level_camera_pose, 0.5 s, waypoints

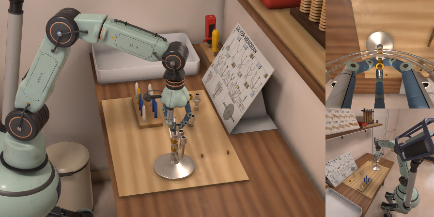R 35 1012 1465, 0 100 0, 35 0 94, 17, tips 0 -15 146, 14 9 146, -16 8 146. Base. Camera 1201, 0 54 84, 100 0 0
R509753616500600500535500594017t500500500i500500500m500500500 B500500500

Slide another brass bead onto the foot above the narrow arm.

R509757616500600500535500594002t500508496i490494495m510494495
